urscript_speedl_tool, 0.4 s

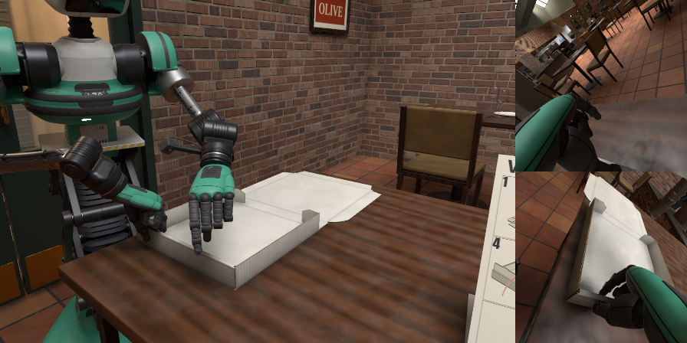R -240 371 709, -1 100 -1, 83 1 55, 0, tips 16 49 123, 15 79 126, 6 45 62, -10 43 56, -22 42 51. L -96 309 577, 0 96 -27, 3 27 96, 50, tips 15 -2 124, 15 -91 126, 6 -44 74, -10 -40 66, -21 -39 59. Base. Camera 1182, 0 30 95, 100 0 0

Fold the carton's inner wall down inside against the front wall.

speedl(in_tool([0.000, 0.000, 0.000, 0.00, 0.00, 0.00]), a=5) # right
rq_move(255) # right
set_thumb([0.003, 0.000, 0.000]) # right
set_index([0.000, 0.000, 0.000]) # right
set_middle([0.000, 0.000, 0.000]) # right
set_ring([0.000, 0.000, 0.000]) # right
set_little([0.000, 0.000, 0.000]) # right
speedl(in_tool([0.009, -0.006, 0.008, -0.01, 0.00, 0.01]), a=5) # left
rq_move(122) # left
set_thumb([0.000, 0.000, 0.000]) # left
set_index([0.000, 0.000, 0.000]) # left
set_middle([0.000, 0.000, 0.000]) # left
set_ring([0.000, 0.000, 0.000]) # left
set_little([0.000, 0.000, 0.000]) # left
set_base([0.000, 0.000, 0.000])
